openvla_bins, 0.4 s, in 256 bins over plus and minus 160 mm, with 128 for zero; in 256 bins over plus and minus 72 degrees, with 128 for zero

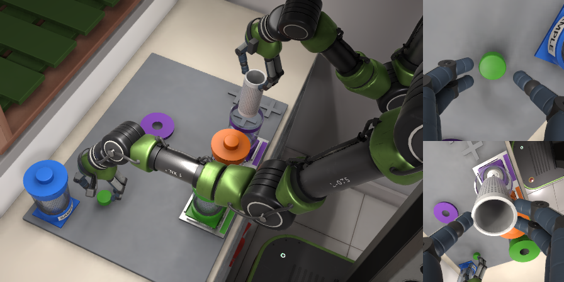R 105 -155 1145, -9 59 80, 72 59 -36, 44, tips 0 -31 145, 12 31 146, -12 30 147. L -272 124 1197, -8 59 80, -99 -17 3, 46, tips 0 32 146, 12 -31 146, -12 -31 147. Base. Camera 1918, 9 -59 -80

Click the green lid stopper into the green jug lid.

128 131 133 128 128 128 60 128 128 128 128 128 128 128 128 128 127 131 133 128 127 128 95 128 128 128 128 128 128 128 128 128 128 128 128
